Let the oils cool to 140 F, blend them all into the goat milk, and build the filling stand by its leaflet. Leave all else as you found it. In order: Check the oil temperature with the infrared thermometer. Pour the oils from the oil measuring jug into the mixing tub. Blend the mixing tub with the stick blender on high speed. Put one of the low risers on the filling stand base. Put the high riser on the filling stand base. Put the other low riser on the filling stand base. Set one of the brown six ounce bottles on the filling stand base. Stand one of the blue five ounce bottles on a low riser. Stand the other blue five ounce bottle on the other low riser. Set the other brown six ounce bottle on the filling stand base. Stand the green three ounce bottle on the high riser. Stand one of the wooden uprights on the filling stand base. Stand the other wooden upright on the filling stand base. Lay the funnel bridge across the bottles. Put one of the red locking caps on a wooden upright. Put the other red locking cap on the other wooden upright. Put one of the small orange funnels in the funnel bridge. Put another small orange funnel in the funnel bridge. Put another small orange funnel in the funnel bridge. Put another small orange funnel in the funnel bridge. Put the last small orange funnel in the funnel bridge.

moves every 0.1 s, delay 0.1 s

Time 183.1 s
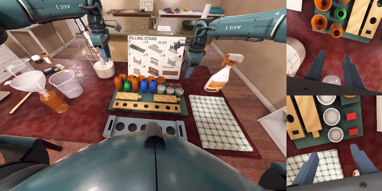C549 R561582365500600500507500600062e593512299 L453567373500600501494501400034e414511308 E505550

B498494500
hold
hold
hold
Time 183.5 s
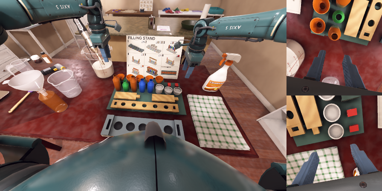C549 R561582365500600500507500600062e593512299 L453567373500600500494500400034e414511308 E505550

hold
hold
hold
hold
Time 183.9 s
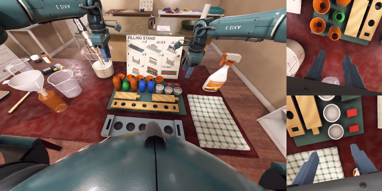C549 R561582365500600500507500600062e593512299 L453567373500600500494500400034e414511308 E505550

R500501500
R500505500
R500512500
R500522501
